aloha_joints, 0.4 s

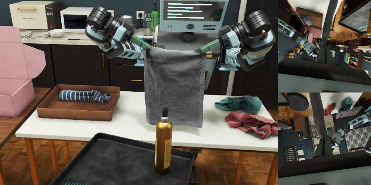R joints 143 28 -55 39 126 -102 -54, 630 -200 1187, 2 88 -48, -100 1 -1, 4. L joints 135 6 -30 42 97 -98 -42, 635 27 1182, 0 -87 -49, 100 0 0, 3. Torso joints 264. Base. Camera 1670 -120 1477, -90 -9 -43, -10 99 1
[2.365, 0.105, -0.515, 0.737, 1.693, -1.703, -0.727, 0.02, 2.496, 0.480, -0.959, 0.672, 2.197, -1.778, -0.936, 0.03, 0.264, 0.000, 0.000, 0.000]

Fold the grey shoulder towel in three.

[2.408, 0.058, -0.533, 0.581, 1.664, -1.696, -0.829, 0.03, 2.530, 0.404, -0.979, 0.468, 2.151, -1.843, -1.057, 0.03, 0.264, 0.000, 0.000, 0.000]
